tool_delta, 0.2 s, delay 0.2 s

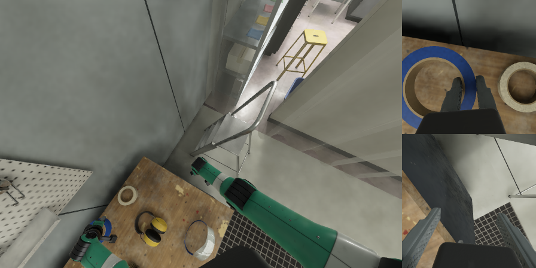R -6 860 87, 0 100 0, 90 0 43, 80. L -510 809 -169, -40 91 13, 25 -3 97, 19. Camera 942, 0 93 36, 100 0 0

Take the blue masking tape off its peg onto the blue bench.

R500500500500500500500 L492492515502491501481
